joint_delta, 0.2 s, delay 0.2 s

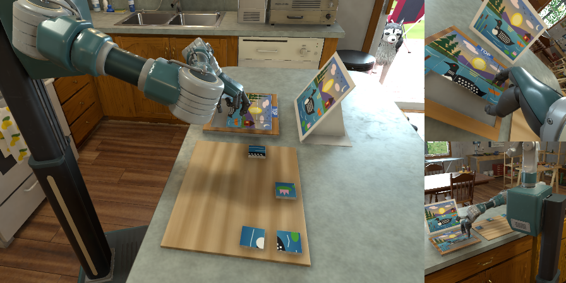R joints 68 26 -90 109 32 -98 104, 508 -7 988, 0 -1 -100, 93 -37 0, 58, tips 15 10 124, 24 83 125, 6 84 126, -10 40 66, -22 39 60. Torso joints 823. Base. Camera 287 -835 1472, 15 80 -58, 98 -20 -2

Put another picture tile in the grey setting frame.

R494730498622496589449501t500500500i500500500m500500500r500500500l500500500 T499 B500500500
